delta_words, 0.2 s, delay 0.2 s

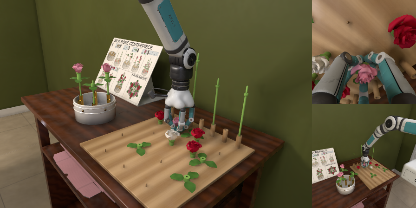R 90 388 746, 0 100 0, 89 0 46, 9, tips 0 -11 145, 12 -3 145, 8 11 146, -9 10 146, -11 -3 145. Base. Camera 418, 1 37 93, 100 -3 0

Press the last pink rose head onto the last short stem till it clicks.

R left 1 up 15 open 22t500527478i464511466m477468464r526468464l538512465 B500500500
